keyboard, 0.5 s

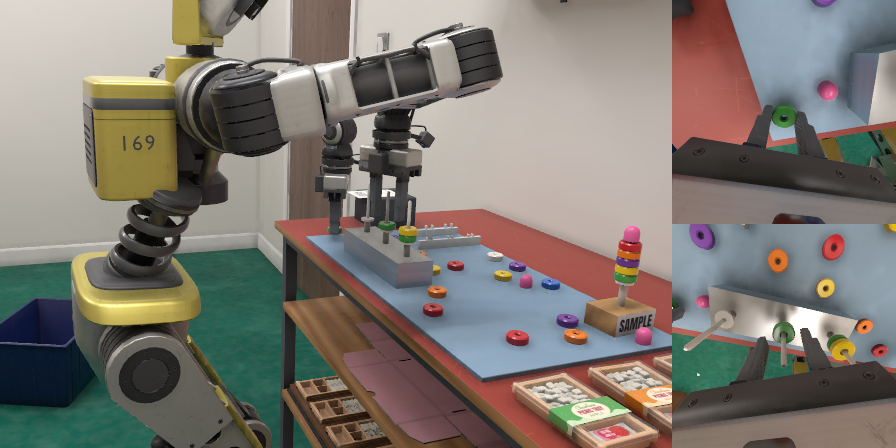R 106 271 1167, 1 100 0, 74 -1 -68, 44. L 10 351 1353, 0 100 0, -6 0 -100, 31. Base. Camera 386, 1 25 97, 100 -4 0

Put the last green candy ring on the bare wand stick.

R> d40 r68 s10 q9 L> d11 r70 s18 x6
